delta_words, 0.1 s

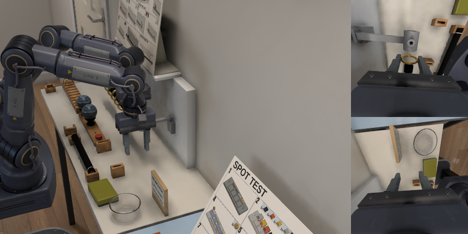R -128 774 1248, -1 100 0, -92 -1 -39, 50. L -154 805 1495, 0 100 0, -92 0 -40, 46. Base. Camera 954, -1 47 88, 100 2 0

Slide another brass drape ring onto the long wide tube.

R right 0 tipaway 0 L left 11 away 26 tipaway 0 close 6 B500500500
